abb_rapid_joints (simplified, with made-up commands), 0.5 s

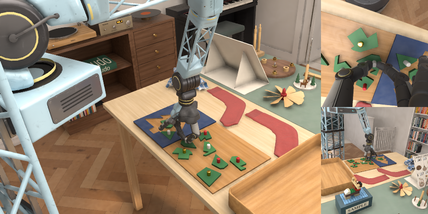R joints 25 80 24 100 -85 20 -16, 635 -17 43, 1 6 -100, 15 99 6, 7, tips 0 -16 175, 30 119 162, 0 14 177, -30 119 161. Torso joints 851. Camera -253 -632 861, 66 55 -52, 59 -80 -9
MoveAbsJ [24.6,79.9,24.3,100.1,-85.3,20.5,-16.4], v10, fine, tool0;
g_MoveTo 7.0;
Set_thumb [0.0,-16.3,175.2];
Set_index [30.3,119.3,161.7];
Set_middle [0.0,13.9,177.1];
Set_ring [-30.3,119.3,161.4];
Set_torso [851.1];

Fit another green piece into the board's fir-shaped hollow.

MoveAbsJ [25.0,77.3,25.4,102.1,-83.8,21.8,-16.6], v60, fine, tool0;
g_MoveTo 0.0;
Set_thumb [0.0,8.4,163.0];
Set_index [30.3,104.5,171.8];
Set_middle [0.0,-23.7,155.1];
Set_ring [-30.3,104.4,171.6];
Set_torso [851.9];
